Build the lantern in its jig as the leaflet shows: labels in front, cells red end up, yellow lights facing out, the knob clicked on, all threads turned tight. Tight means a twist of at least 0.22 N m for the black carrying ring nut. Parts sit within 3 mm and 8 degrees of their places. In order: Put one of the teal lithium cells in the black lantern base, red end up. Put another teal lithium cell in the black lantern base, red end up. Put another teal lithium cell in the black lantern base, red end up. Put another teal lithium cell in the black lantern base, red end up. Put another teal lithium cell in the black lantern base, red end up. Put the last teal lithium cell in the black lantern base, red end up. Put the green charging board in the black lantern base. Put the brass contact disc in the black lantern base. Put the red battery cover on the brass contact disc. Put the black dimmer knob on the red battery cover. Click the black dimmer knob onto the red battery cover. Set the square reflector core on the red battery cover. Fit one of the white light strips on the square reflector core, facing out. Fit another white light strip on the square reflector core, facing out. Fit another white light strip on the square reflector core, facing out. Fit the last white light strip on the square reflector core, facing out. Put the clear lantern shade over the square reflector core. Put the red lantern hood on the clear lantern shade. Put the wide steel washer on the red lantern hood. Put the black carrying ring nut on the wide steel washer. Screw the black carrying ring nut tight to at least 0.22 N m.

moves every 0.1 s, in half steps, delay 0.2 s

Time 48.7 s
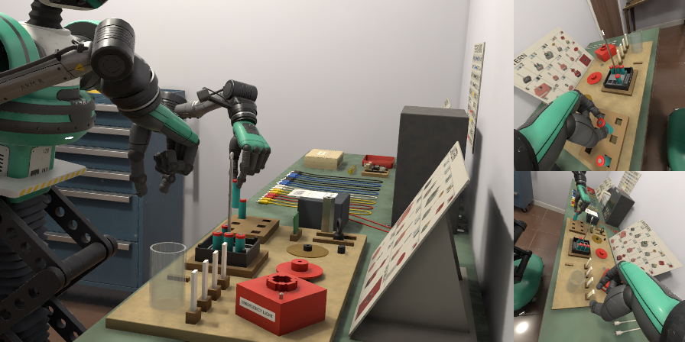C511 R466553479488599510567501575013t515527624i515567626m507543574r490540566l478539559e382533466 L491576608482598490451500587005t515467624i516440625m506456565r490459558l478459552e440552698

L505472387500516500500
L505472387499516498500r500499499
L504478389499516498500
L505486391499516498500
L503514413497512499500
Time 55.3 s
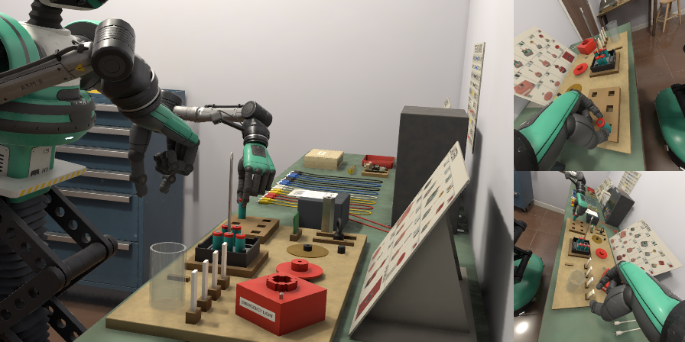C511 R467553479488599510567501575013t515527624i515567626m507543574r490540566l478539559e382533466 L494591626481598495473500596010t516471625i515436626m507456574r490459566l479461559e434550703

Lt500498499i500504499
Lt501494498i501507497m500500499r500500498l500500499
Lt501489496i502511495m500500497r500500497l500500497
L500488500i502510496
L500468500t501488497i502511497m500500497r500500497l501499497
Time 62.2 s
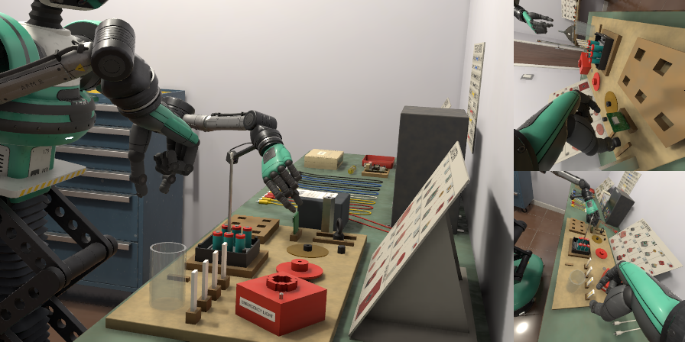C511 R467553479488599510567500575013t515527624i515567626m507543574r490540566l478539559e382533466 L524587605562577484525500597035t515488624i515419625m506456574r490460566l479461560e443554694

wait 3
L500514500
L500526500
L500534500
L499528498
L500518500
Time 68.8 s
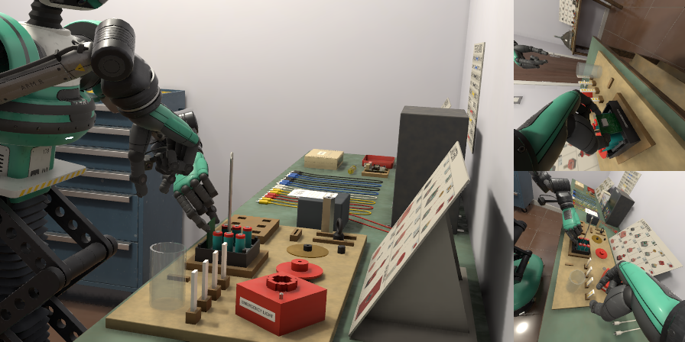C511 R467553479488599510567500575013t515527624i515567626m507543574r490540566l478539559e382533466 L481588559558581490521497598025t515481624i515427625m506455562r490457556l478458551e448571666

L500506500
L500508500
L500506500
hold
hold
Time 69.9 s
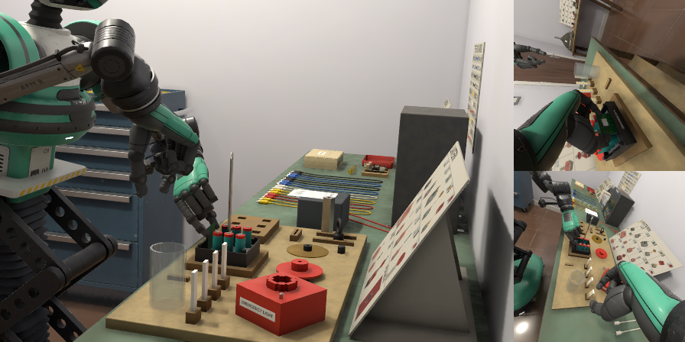C511 R467553479488599510567500575013t515527624i515567626m507543574r490540566l478539559e382533466 L481591559557582489522498597025t515481624i515427625m506455562r490457556l478458551e447572667

L500510500
L498504501
hold
hold
hold
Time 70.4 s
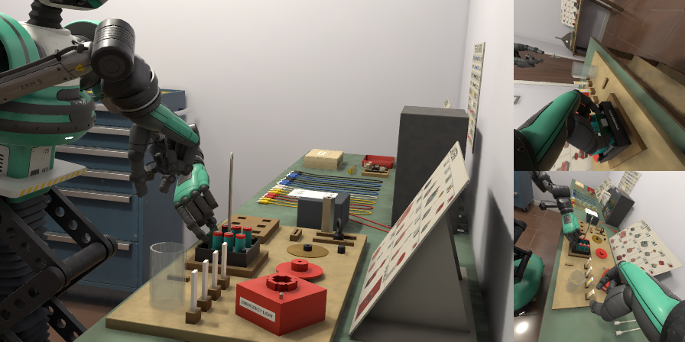C511 R466553479488599510567500575013t515527624i515567626m507543574r490540566l478539559e382533466 L481593559556582488522499597025t514481624i515427625m506455562r490457556l478458551e446572668

Lt501493499i501507499
L500500500t501500500i500501500
Lt500501500i500499500
L500498500t500501500i500498500
L500490500t500502500i500498500
L498478501t500503500i500498500
L498474501t500503500i500497500
L498476501m500501505r500500503l500500502
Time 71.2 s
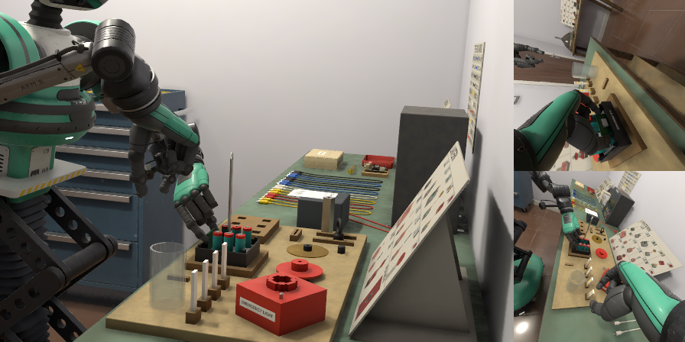C511 R467553479488599510567501575013t515527624i515567626m507543574r490540566l478539559e382533466 L481592560556582488522499597029t514483624i514424625m506455562r490457556l478458551e446572668

L501486502t501501500m500501506r500500504l501502505
Li501499500m500500506r500501503l500501503
Lm500500506r500502506l501502505
L500498500m500500505
Lm500501504r500500502
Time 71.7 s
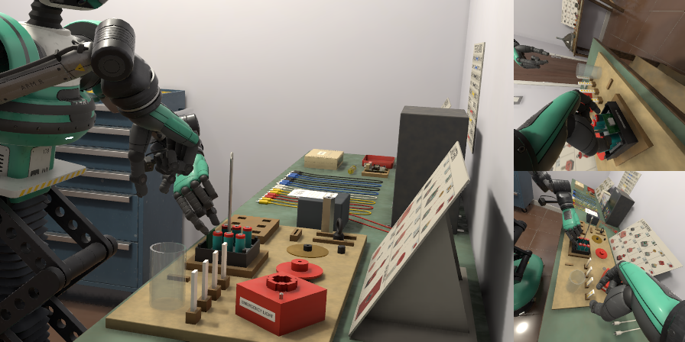C511 R467553479488599510567501575013t515527624i515567626m507543574r490540566l478539559e382533466 L481589560556582488523499597032t515486624i515421625m506456569r490458560l478460555e447571668

Li500498500
Lt500506501i499492501
Lt500516502i499483501r500501501
Lt500522500i500480499m500500501l500500501
Lt501519497i501483497r500500502
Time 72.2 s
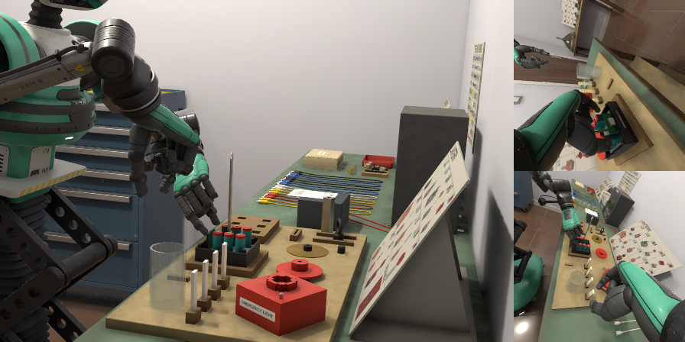C511 R467553479488599510567501575013t515527624i515567626m507543574r490540566l478539559e382533466 L481588560556582488522499597039t515489625i515415626m506457574r490458563l479461558e447571668

Lr500500502l500500501
hold
Lr500501501
hold
hold
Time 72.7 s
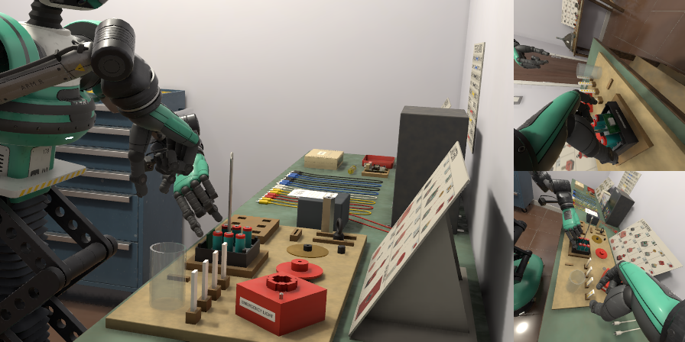C511 R467553479488599510567501575013t515527624i515567626m507543574r490540566l478539559e382533466 L481588560556582488522499597071t516511623i515394624m506457575r490459566l479461560e447571668

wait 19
L501480508499496503500t499488502i500511502
L505462523501490508500t500484501i500516501
L515464554499476517500t500483495i500515497
L527482584498464528500t500487489i500512490
L531496601497456535500t501488484i501512483
L534498605497454537500t501490488i501510487
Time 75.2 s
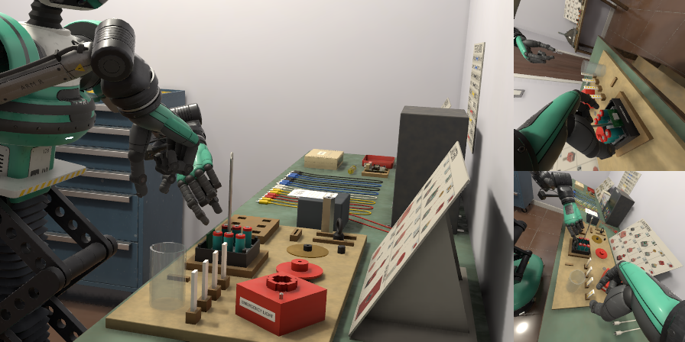C511 R466553479488599511567500575013t515527624i515567626m507543574r490540566l478539559e382533466 L482583565552585491515501599048t515496623i515410624m506457575r490460566l479461560e448570670

L543502600495448537500t501488493i501510493
L557506591492444540500t500493498i500503499
L577514568487438544500t500497499i501503499m500500499r500500499l500500499
L595522541483438543500t500502499i501503499m500499500l501500500
L603530507479442540500t500499500i500505500l500500501
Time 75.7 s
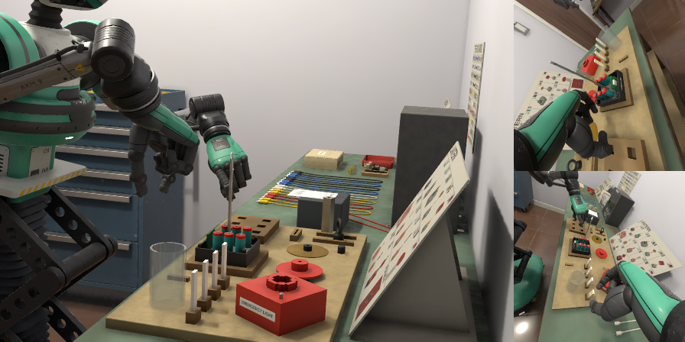C511 R466553479488599511567500575013t515527624i515567626m507543574r490540566l478539559e382533466 L490584590524597503472504596022t517478607i516427608m506457575r490460566l479461560e442566685

L603532479477448533500t500498500l500500501
L599534462477452526500i500502500
L595534455478454524500i500502499m500501500
L592536453480456521500t501497499i501504499m500501498r500500499l500500498
L586538455481460519500t500501500i500501500m500501500r500500501l500500499
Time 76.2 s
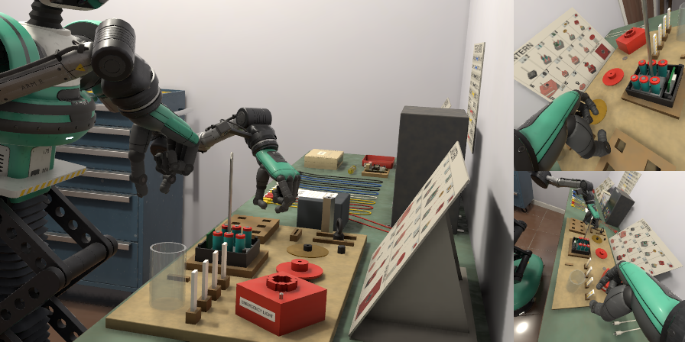C511 R467553479488599510567501575013t515527624i515567626m507543574r490540566l478539559e382533466 L513591591492599487430503571018t517477607i517431608m506456574r490460566l479461560e446569674

L560542470487472513500t500499500i500499501
L530542484493486504500m500500501l500500501
L511528494
Li500499500
L499500498
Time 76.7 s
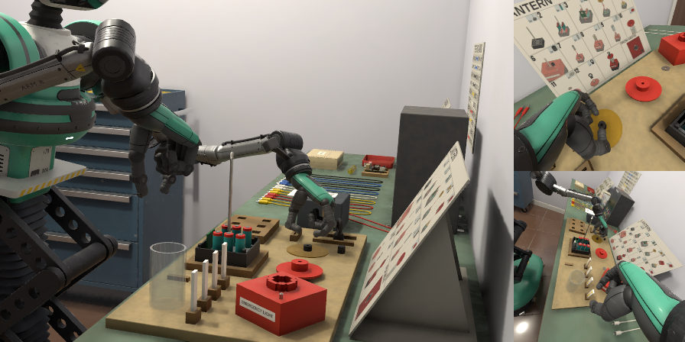C511 R467553479488599510567501575013t515527624i515567626m507543574r490540566l478539559e382533466 L530601582482594471413499549016t517475606i517432608m506457574r490460566l478461559e451571659

hold
hold
hold
hold
L497510499
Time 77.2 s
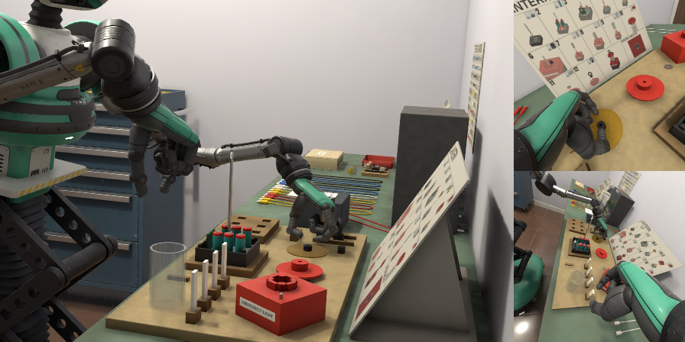C511 R467553479488599510567501575013t515527624i515567626m507543574r490540566l478539559e382533466 L530602582484594470412500548016t517475606i517431608m506457574r490460567l478461560e451571659

L497520499
L497526499
L500522500
L500514500
hold
hold
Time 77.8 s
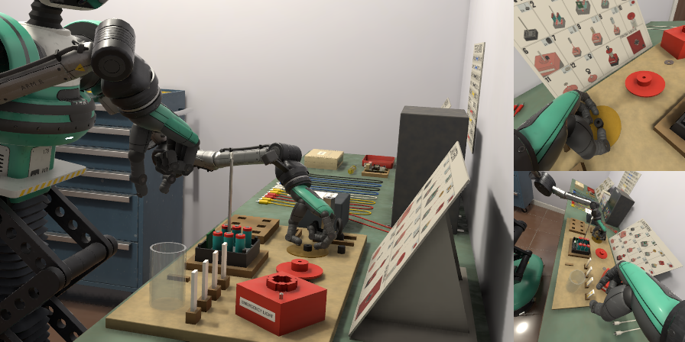C511 R467553479488599510567501575013t515527624i515567626m507543574r490540566l478539559e382533466 L530607581483594471413500548016t517475606i517431608m506457574r490460567l478461560e450572658

Lt500497500i500503500
Lt501495500i501505500
Li501505500
Li500505500
Li500505500
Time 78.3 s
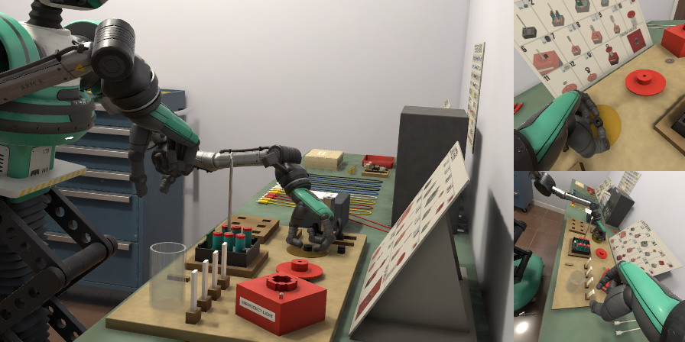C511 R467553479488599510567501575013t515527624i515567626m507543574r490540566l478539559e382533466 L530607581484594470413500548011t517471606i518435608m506457574r490460567l478461560e450573658

Lt500499500i500505500
Lt500497500i501505500
Lt500496500i500500499
Lt500499499i500502498r500500499
Lt500497498i501505497m500499498r500500498l501500498
Lt500495497i501508497m500500497r500500497
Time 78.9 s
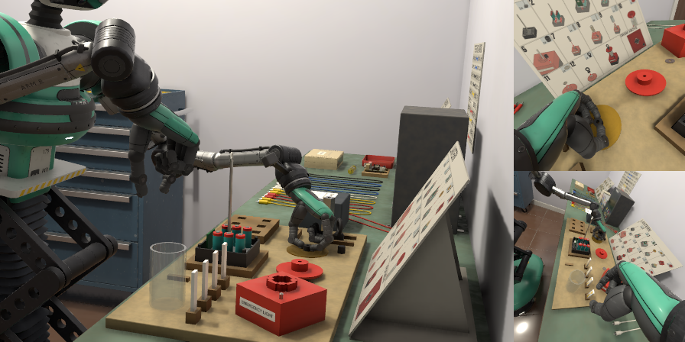C511 R467553479488599510567501575013t515527624i515567626m507543574r490540566l478539559e382533466 L530607581484594470412500548005t518469607i518440609m506457574r490460567l478461560e450572658

Li501507497m500500497r500500497l501499497
L498496501i501507497m500500497r500500497
L498480501t501494497m500500497r500500497l501500498
L500460500m500500497r500500497l500500498
L502442499
L500438500m500500497r500500497l500500498
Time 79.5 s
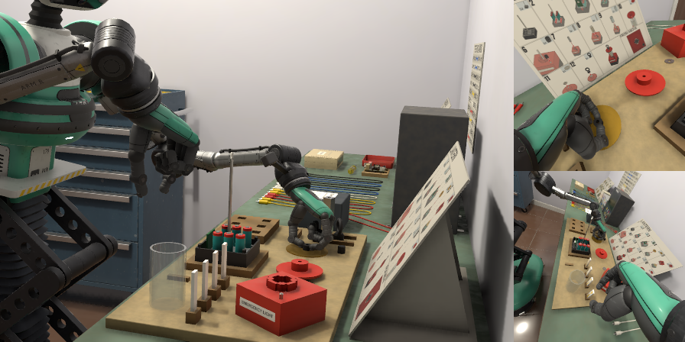C511 R467553479488599510567501575013t515527624i515567626m507543574r490540566l478539559e382533466 L530606581483594471413500548005t518468606i518440608m506457570r491460562l479460556e450572658

L500440500
L500440500m500500497r499499497l500499498
L495440497
L490436495m500499498l500499498
L476426485
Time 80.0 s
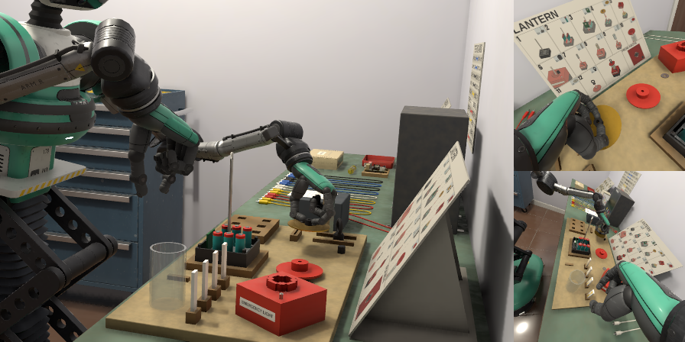C511 R467553479488599510567501575013t515527624i515567626m507543574r490540566l478539559e382533466 L530593581484594470412500548004t518468606i518440608m506457566r491460559l479460553e453569659

L464414478t500495497m500499498r500498499l500499499
L450404470
L445400467
L442400464
L440404463
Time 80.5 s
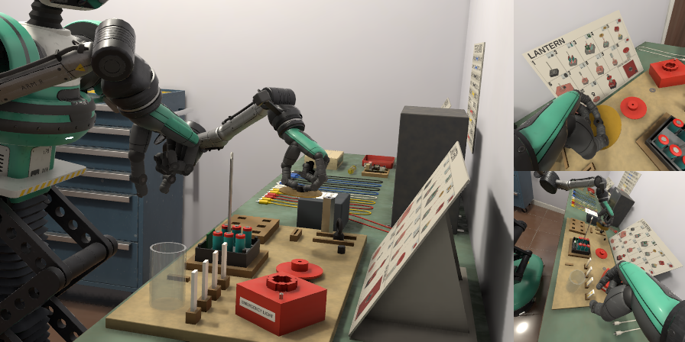C511 R467553479487599510567501575013t515527624i515567626m507543574r490540566l478539559e382533466 L523573577484594470412500548005t518468606i518440608m506455563r490458556l478458551e457566658

L429418456
L418434449
L408460442
L406482442
L421502452e494508475
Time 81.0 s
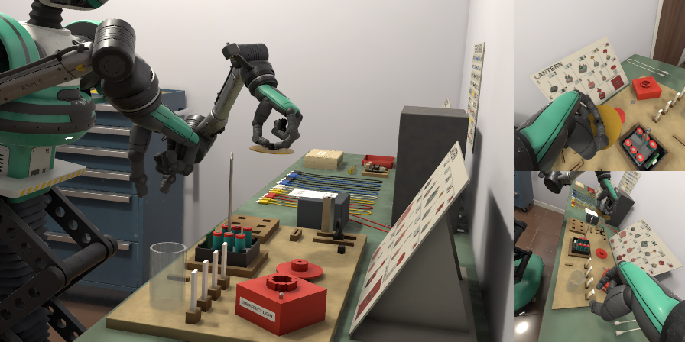C511 R467553479487599510567501575013t515527624i515567626m507543574r490540566l478539559e382533466 L507551567484594471412500548005t518468606i518440608m506455562r490458556l478458551e462561650

L448510469e494508487
L476510485
hold
hold
hold
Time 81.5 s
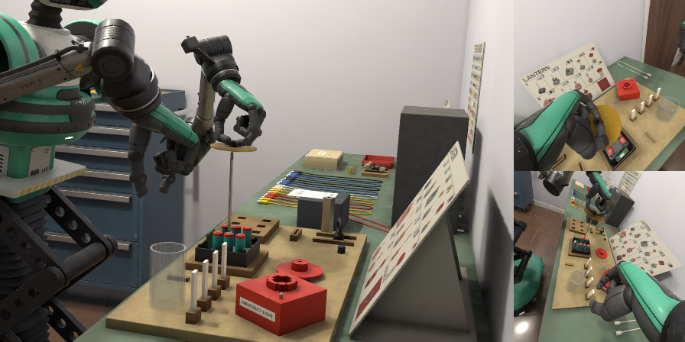C511 R466553479488599510567500575013t515527624i515567626m507543574r490540566l478539559e382533466 L491550557484594471412500548005t518468606i518440608m506455562r490458556l478458551e461563644

L498498501
hold
hold
hold
L498504501499500496500
L496506499498500492500
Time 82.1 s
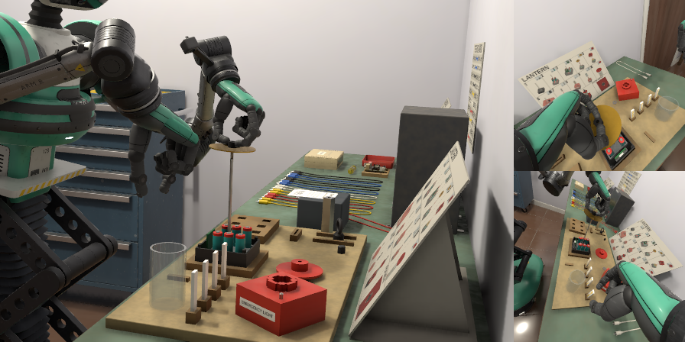C511 R467553479488599510567501575013t515527624i515567626m507543574r490540566l478539559e382533466 L490551557484594471412500548005t518468606i518440608m506455562r490458556l478458551e461563644

L496508501498500492500
L498506501
L500506500
L500506500
L500506500
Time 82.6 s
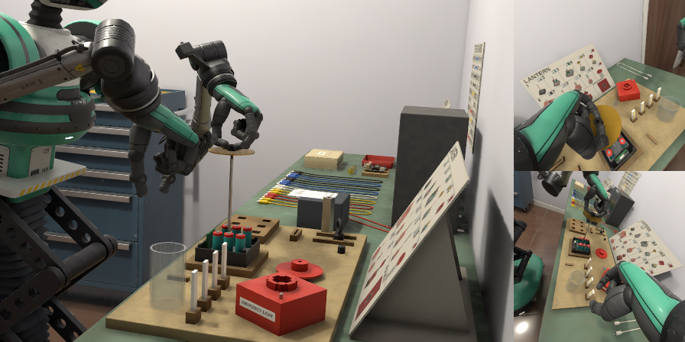C511 R466553479488599510567501575013t515527624i515567626m507543574r490540566l478539559e382533466 L490552557488594470412504548005t518468606i518440608m506455562r490458556l478458551e459564646

hold
hold
hold
L498520501
L498542501
L500564500
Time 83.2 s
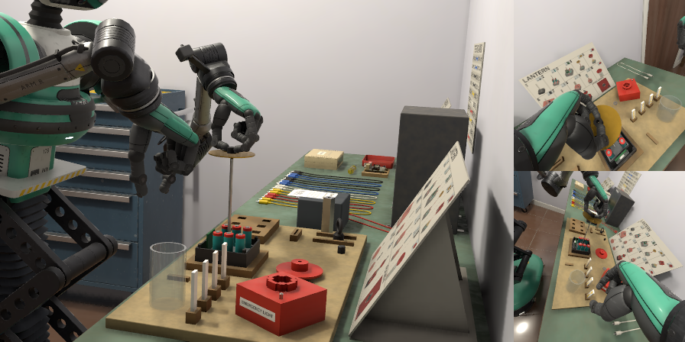C511 R467553479488599510567501575013t515527624i515567626m507543574r490540566l478539559e382533466 L490554556488594470412504548005t518468606i518440608m506455562r490458556l478458551e459565646

L500574500
L500582500
L500582500
L500580500
L500578500
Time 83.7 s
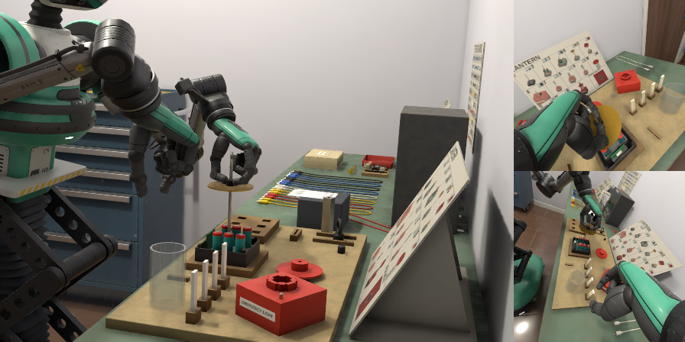C511 R467553479488599510567500575013t515527624i515567626m507543574r490540566l478539559e382533466 L490571556488595470412504548005t518468606i518440608m506455562r490458556l478458551e453571651

L501566502501500497500
L500550500
L498532501500500500500
L496524501
L497512503498500501500
